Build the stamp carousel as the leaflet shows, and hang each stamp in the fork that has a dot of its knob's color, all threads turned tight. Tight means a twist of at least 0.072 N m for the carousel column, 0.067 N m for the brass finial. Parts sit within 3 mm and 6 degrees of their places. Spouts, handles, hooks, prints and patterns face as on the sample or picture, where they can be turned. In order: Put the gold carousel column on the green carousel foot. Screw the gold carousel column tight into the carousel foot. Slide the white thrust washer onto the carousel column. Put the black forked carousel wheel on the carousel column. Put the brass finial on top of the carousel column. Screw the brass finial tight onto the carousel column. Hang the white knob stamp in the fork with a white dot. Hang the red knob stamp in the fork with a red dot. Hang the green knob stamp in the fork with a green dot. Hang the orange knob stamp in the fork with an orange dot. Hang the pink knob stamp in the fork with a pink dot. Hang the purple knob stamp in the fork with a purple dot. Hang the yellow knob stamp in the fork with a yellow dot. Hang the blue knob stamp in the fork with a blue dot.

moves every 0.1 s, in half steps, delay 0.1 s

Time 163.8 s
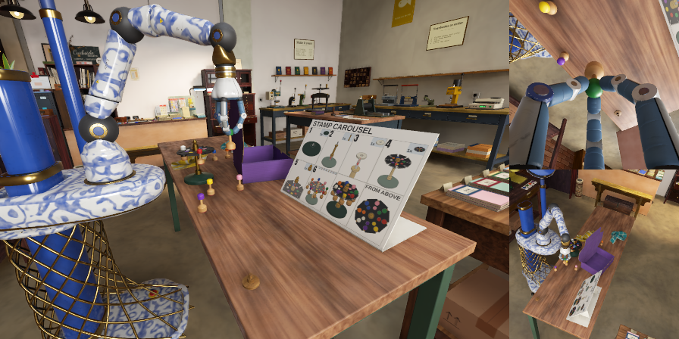C518 R477524437500600500578500437016t500484646i514508647m486508646e402446462

B486549499
B486548499
B486547500
B486546500
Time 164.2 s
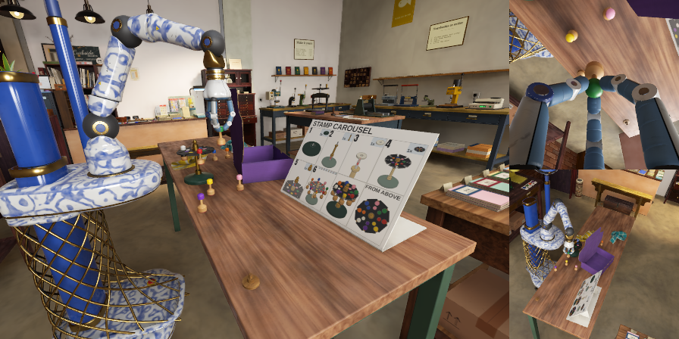C518 R467524455500600500578500437016t500484646i514508647m486508646e392446480

B487544500
B488541500
B489538500
B490534499
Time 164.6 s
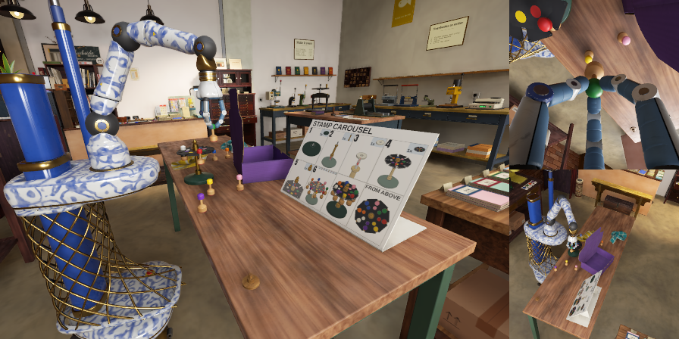C518 R458524471500600500578500437016t500484646i514508647m486508646e383446496

B491530499
B493525500
B494520500
B496515500
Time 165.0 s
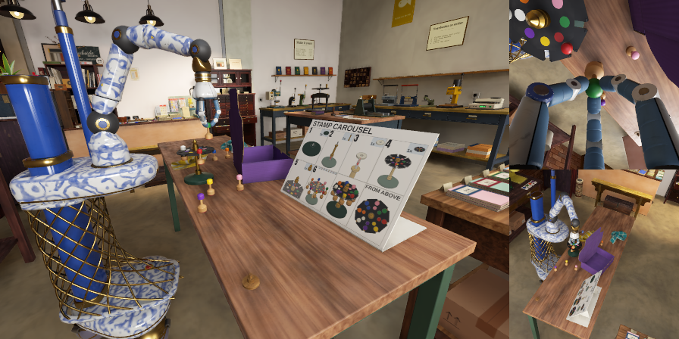C518 R453524481500600500578500437016t500484646i514508647m486508646e377446506

B497511500
hold
hold
hold
